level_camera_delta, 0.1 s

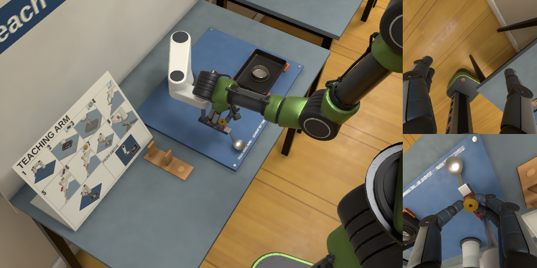R 82 1195 880, -2 100 0, -84 -1 -54, 18, tips 0 -19 144, 12 16 146, -12 17 146. L -251 1133 198, -12 99 8, -19 -10 98, 126, tips 0 75 145, 12 -74 147, -12 -74 147. Base. Camera 2092, 1 82 57, 100 -1 0

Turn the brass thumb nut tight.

R500499500499546498485t500515494i500490497m500490497 L500500500500500500500 B500500500
